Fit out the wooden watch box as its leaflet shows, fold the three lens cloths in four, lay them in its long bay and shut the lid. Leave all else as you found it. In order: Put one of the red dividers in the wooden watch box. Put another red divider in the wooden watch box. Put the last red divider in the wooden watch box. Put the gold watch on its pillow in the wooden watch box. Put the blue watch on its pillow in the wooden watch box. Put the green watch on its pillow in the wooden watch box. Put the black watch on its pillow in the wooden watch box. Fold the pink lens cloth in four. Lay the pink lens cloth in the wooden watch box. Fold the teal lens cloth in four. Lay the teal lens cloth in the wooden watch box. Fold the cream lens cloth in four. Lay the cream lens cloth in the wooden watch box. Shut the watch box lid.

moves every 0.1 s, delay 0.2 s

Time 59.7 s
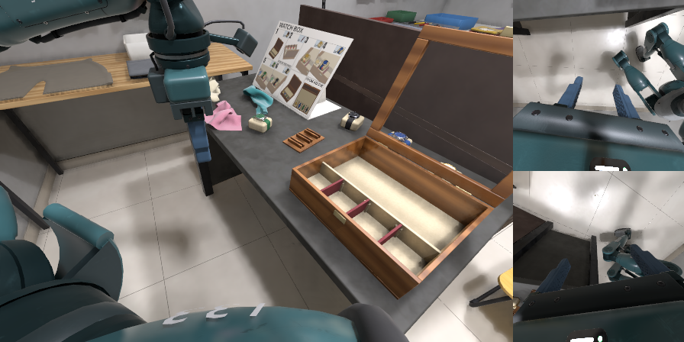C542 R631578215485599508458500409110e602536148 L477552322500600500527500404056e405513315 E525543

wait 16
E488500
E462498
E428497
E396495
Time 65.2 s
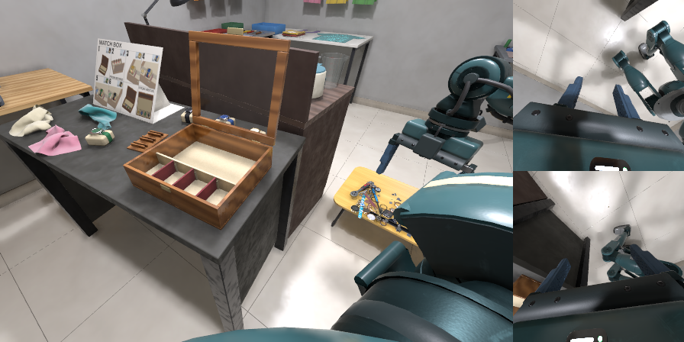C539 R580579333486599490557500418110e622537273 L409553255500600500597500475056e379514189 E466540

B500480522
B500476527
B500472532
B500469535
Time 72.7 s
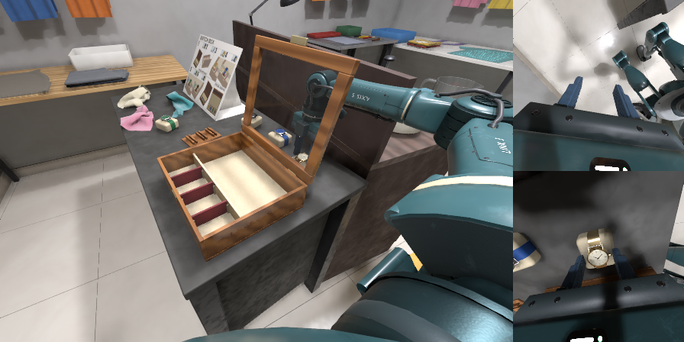C539 R535598384489599494552500415049e589541330 L409553255500600500597500475056e379514189 E466540

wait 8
R500500500500500500495
hold
hold
R500500500500500500495
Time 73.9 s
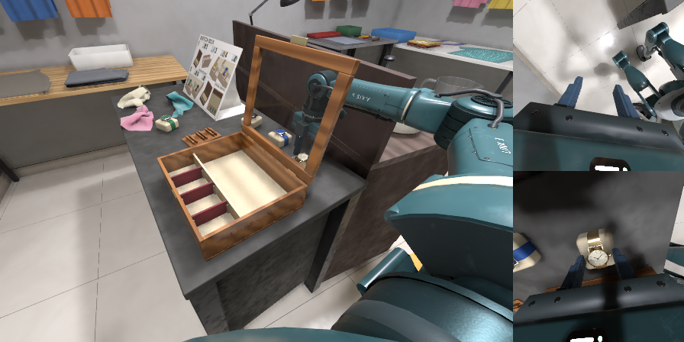C539 R535598384489599494552500415048e589541330 L409553255500600500597500475056e379514189 E466540

hold
R500500500500500500495
hold
R500500500500500500495
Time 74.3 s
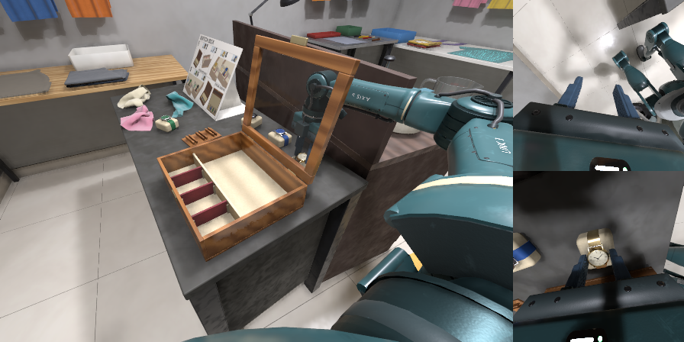C539 R535598384489599494552500415039e589541330 L409553255500600500597500475056e379514189 E466540

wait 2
R500498500500500500504
R501496499
R501493499
R502492499
R504492496
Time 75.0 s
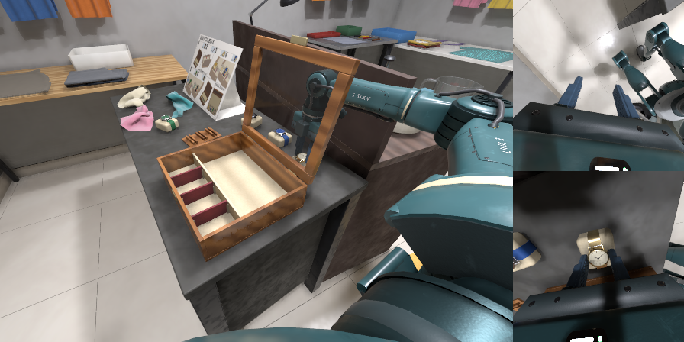C539 R535597383489599494552500415037e589541330 L409553255500600500597500475056e379514188 E466540

R506493492
R510495487
R513497482
R514498479
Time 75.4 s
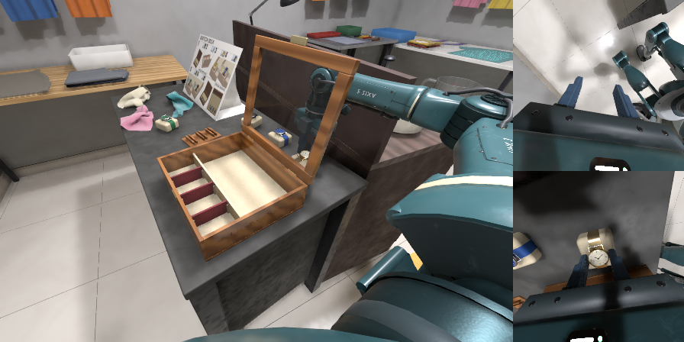C539 R537594382489599494552500415037e591540328 L409553255500600500597500475056e379514188 E466540

R514498479
R514498481
R513498483
R510498486
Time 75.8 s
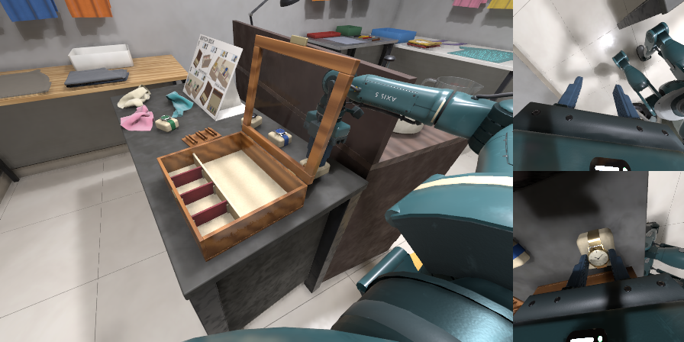C539 R543593373489599494552500415037e599540322 L409553255500600500597500475056e379514189 E466540

R506499490
R503499495
hold
hold
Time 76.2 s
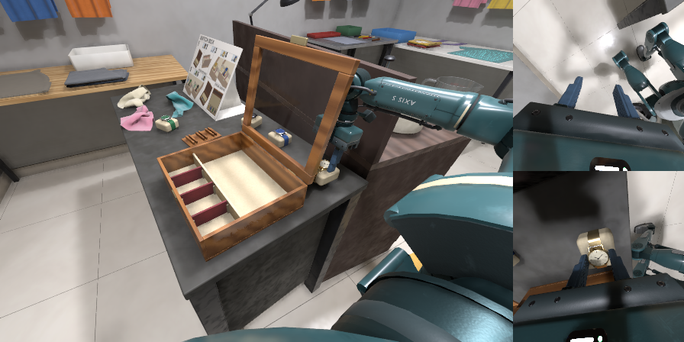C539 R547592367489599494552500415037e604539317 L409553255500600500597500475056e379514189 E466540

hold
R505499493
R510498485
R516497477
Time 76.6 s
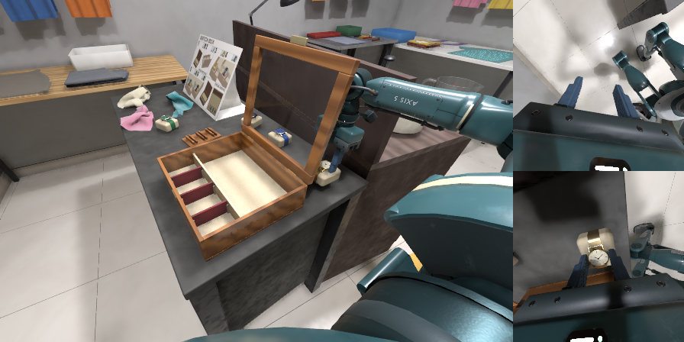C539 R547592367489599493552500415037e604539316 L409553255500600500597500475056e379514188 E466540

R519496472
R521495469
R521495469
R520493470e516501468
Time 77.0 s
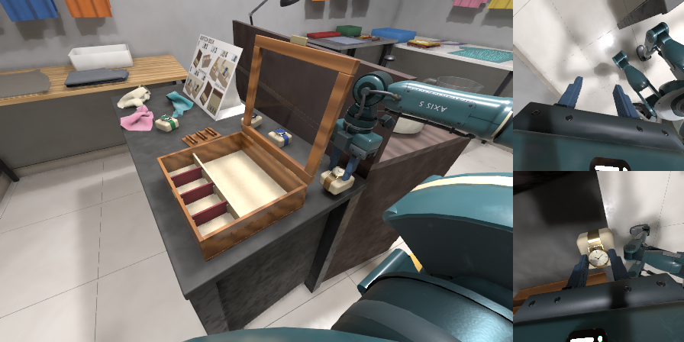C539 R555591356489599494552500415037e611537307 L409553255500600500597500475056e379514188 E466540

R519491471e513501468
R518486471e511500468
R516483472
R514482475
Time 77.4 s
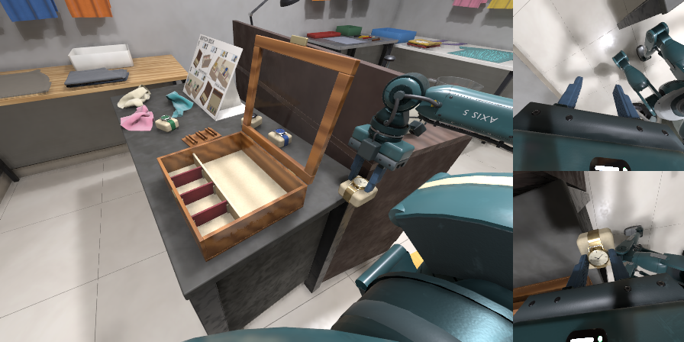C539 R563588344489599494552500415037e618537293 L409553255500600500597500475056e379514188 E466540

R512483479
R509486484
R506489488
R503494494
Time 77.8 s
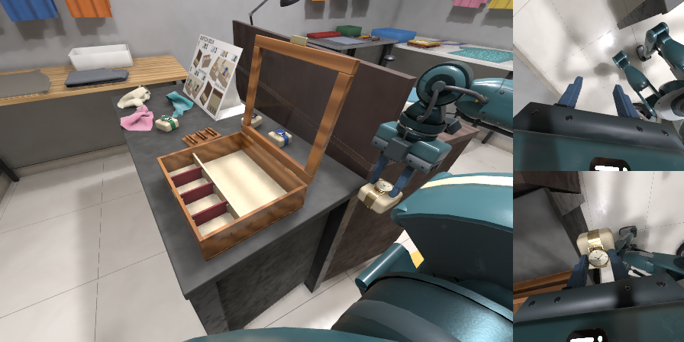C539 R569580333489599494552500415037e621536281 L409553255500600500597500475056e379514189 E466540

R501498498
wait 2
B500501499
B500504495
B500509490
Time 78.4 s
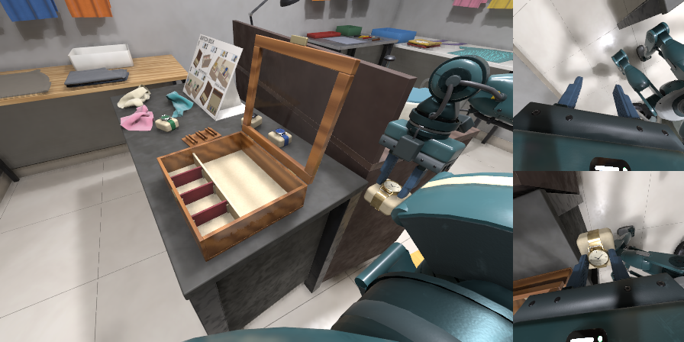C539 R570578331489599493552500415037e622536277 L409553255500600500597500475056e379514189 E466540

B499514484
B499519479
B499523474
B500527470
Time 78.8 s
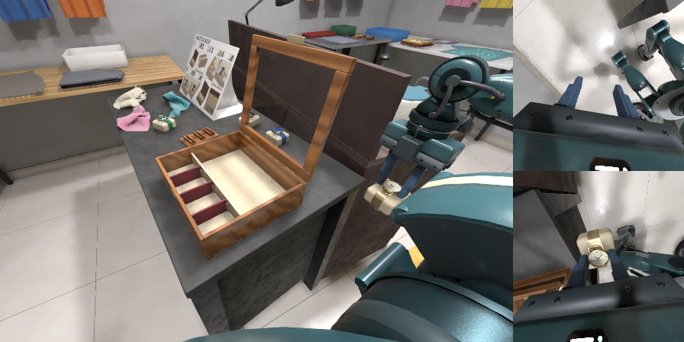C539 R570578331489599493552500415037e622536277 L409553255500600500597500475056e379514188 E466540

B500530467
B500532464
B500534461
B500536459
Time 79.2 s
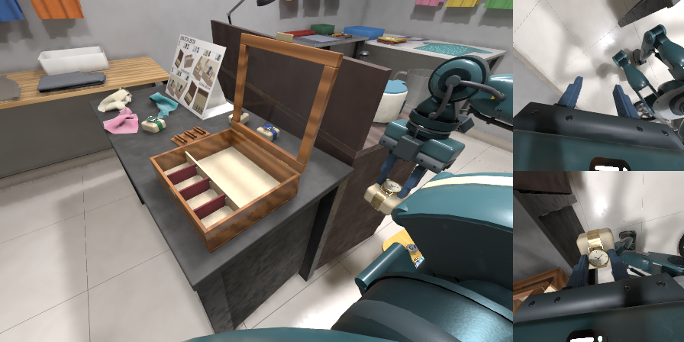C539 R570578331489599494552500415037e622536277 L409553255500600500597500475056e379514188 E466540

B500538457
B499538457
B499537457
B500537458
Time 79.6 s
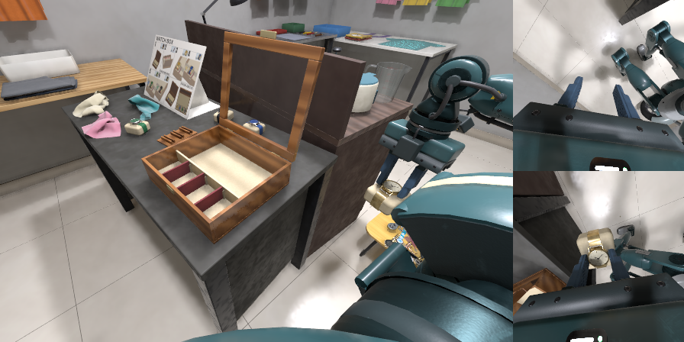C539 R570578331489599494552500415037e622536277 L409553255500600500597500475056e379514189 E466540

B500536460
B500533463
B500530465
B500528468
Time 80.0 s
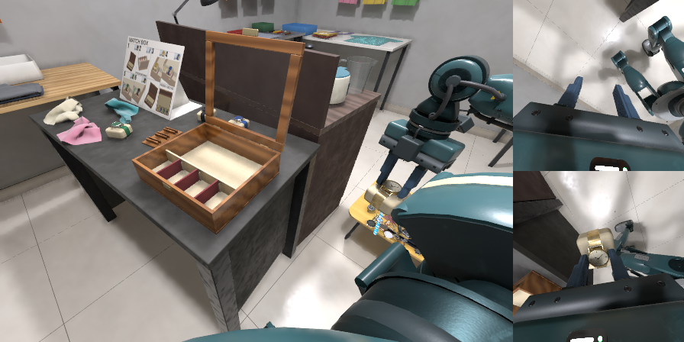C539 R570578331489599494552500415037e622536277 L409553255500600500597500475056e379514189 E466540

B499525472
B499520477
B499515483
B500511488
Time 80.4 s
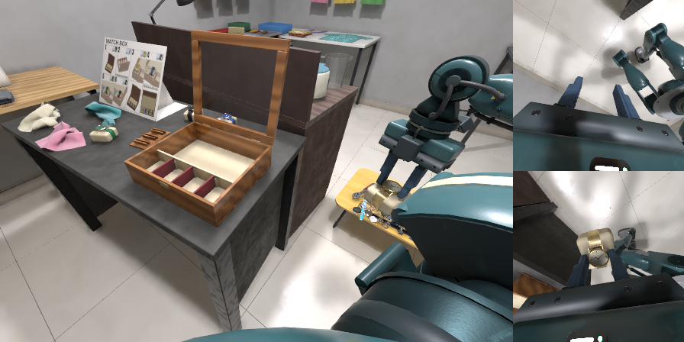C539 R570578331489599494552500415037e622536277 L409553255500600500597500475056e379514189 E466540

B500507493
B500503496
B502504493
B505508486
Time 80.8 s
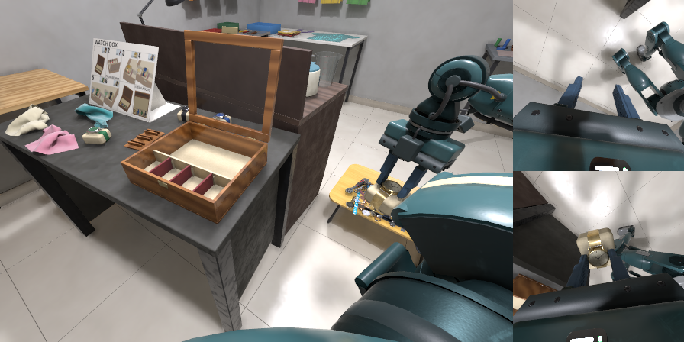C539 R570578331489599494552500415037e622536277 L409553255500600500597500475056e379514189 E466540

B508514477
B511519469
B514524462
B517528456
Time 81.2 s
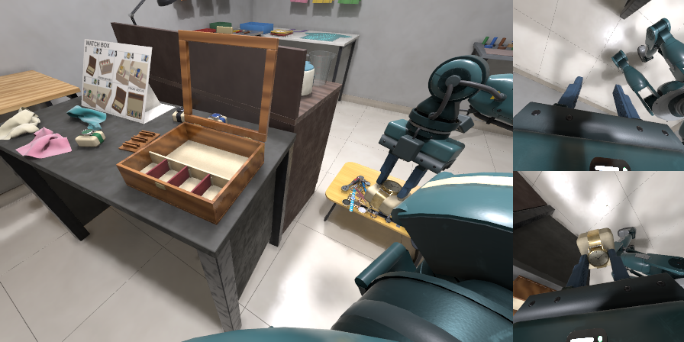C539 R570578331489599493552500415037e622536277 L409553255500600500597500475056e379514188 E466540

B519531450
B520533446
B522535442
B523535441
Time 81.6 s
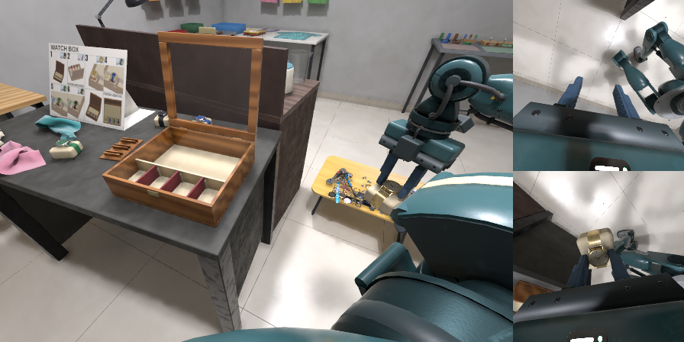C539 R570578331489599494552500415037e622536277 L409553255500600500597500475056e379514189 E466540

B523535441
B522535441
B521534443
B520533446
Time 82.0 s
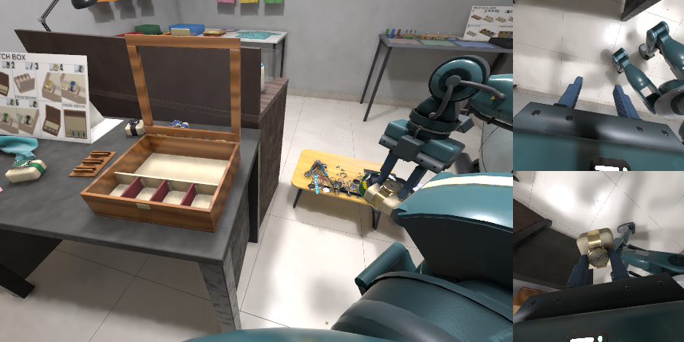C539 R570578331489599494552500415037e622536277 L409553255500600500597500475056e379514189 E466540

B518530451
B516527456
B514523462
B511518470
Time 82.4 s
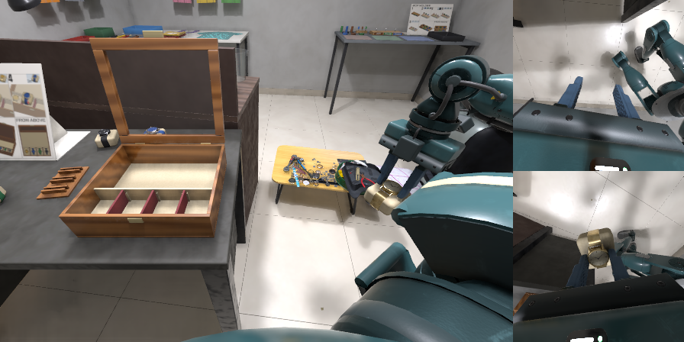C539 R570578331489599494552500415037e622536277 L409553255500600500597500475056e379514189 E466540

B508514478
B505509486
B502504493
B500502497
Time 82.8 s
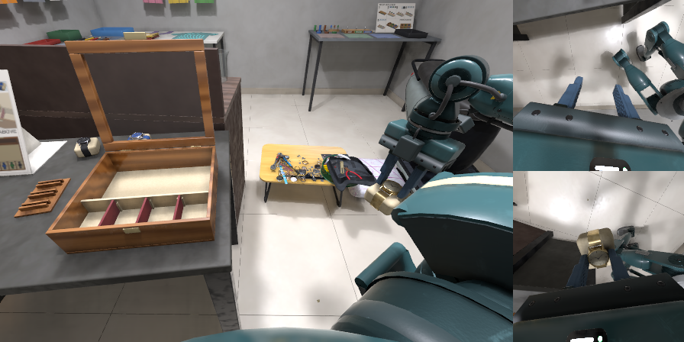C539 R570578331489599494552500415037e622536277 L409553255500600500597500475056e379514188 E466540

B500503495
B501507490
B503511485
B503514481
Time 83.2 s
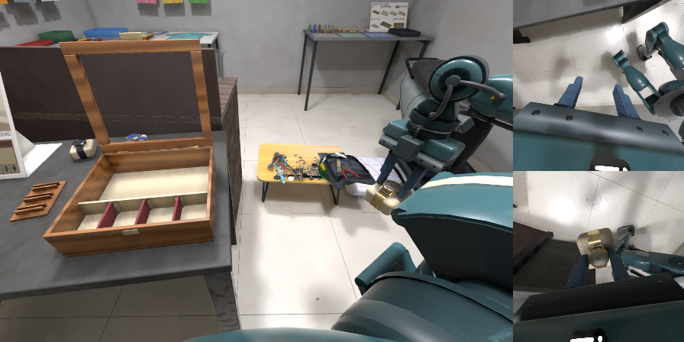C539 R570578331489599493552500415037e622536277 L409553255500600500597500475056e378514189 E466540

B504517477
B504519473
B505522469
B505524465
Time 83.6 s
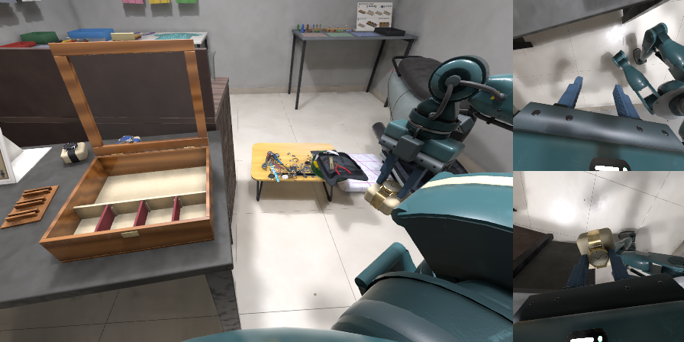C539 R570578331489599494552500415037e622536277 L409553255500600500597500475056e379514189 E466540

B506527462
B506529459
B507531457
B507533454
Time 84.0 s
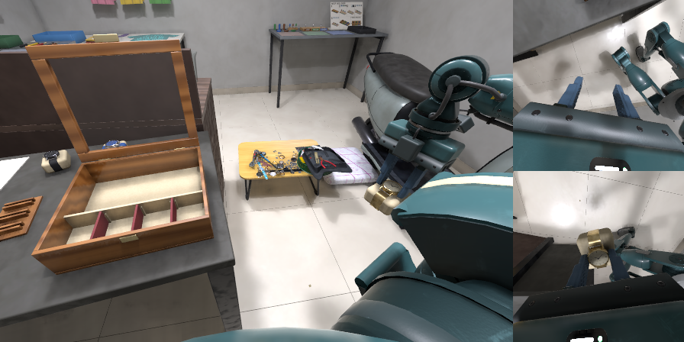C539 R570578331489599494552500415037e622536277 L409553255500600500597500475056e379514189 E466540

B508534451
B508536449
B509537448
B509538446
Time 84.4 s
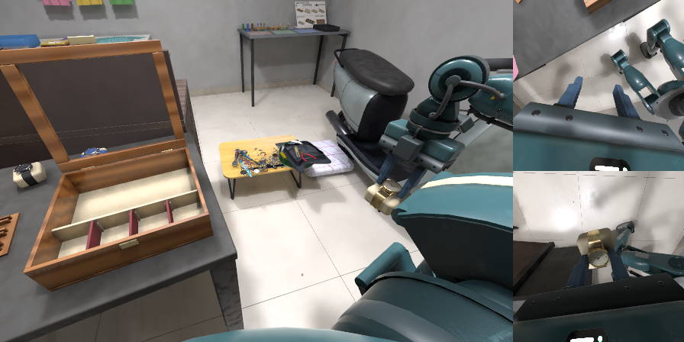C539 R570578331489599494552500415037e622536277 L409553255500600500597500475056e379514189 E466540

B509538445
B509539444
B510540444
B510540444
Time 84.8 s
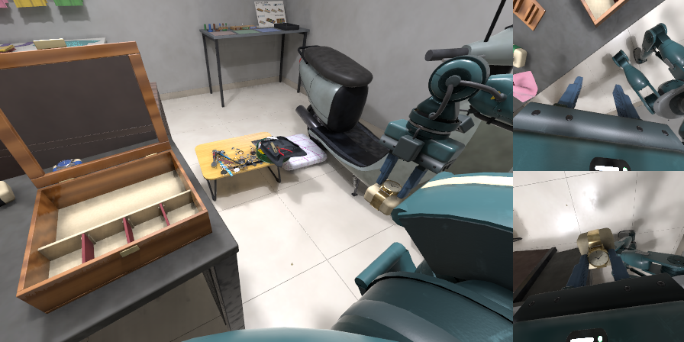C539 R570578331489599494552500415037e622536277 L409553255500600500597500475056e379514189 E466540

B509539444
B509539444
B509539446
B509538447
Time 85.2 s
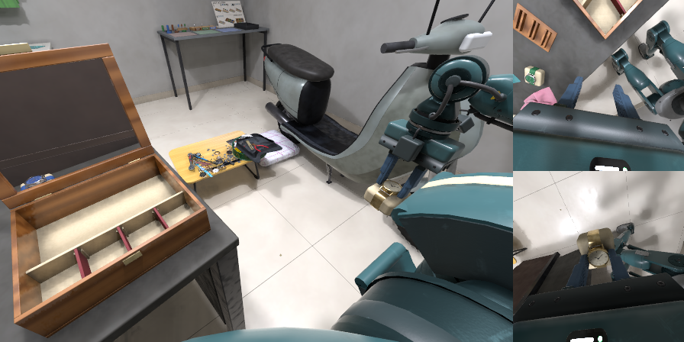C539 R570578331489599494552500415037e622536277 L409553255500600500597500475056e379514189 E466540

B508536448
B508535450
B508534452
B507532455
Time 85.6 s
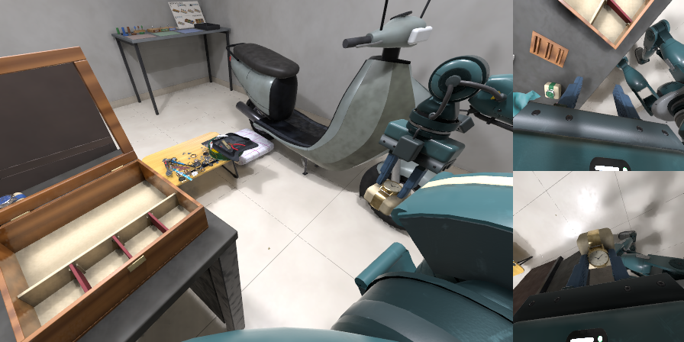C539 R570578331489599494552500415037e622536277 L409553255500600500597500475056e379514189 E466540

B507530458
B506527461
B506525464
B505523467
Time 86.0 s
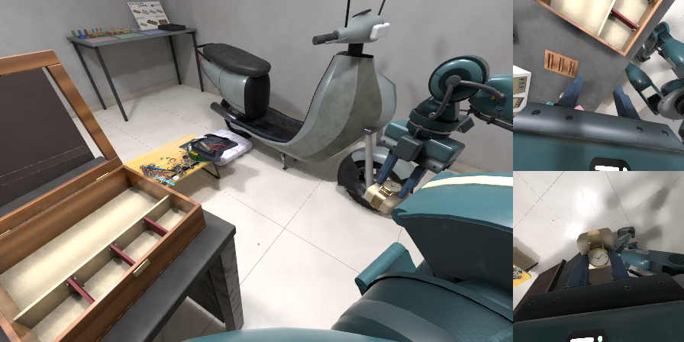C539 R570578331489599494552500415037e622536277 L409553255500600500597500475056e379514189 E466540

B504521471
B503518475
B503515479
B503512483
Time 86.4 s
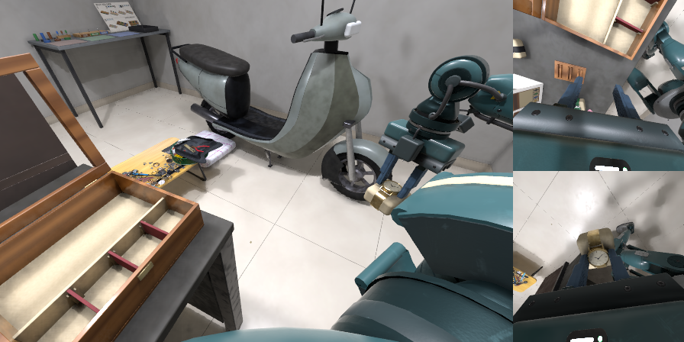C539 R570578331489599494552500415037e622536277 L409553255500600500597500475056e379514189 E466540

B502509487
B501506492
B500503496
hold
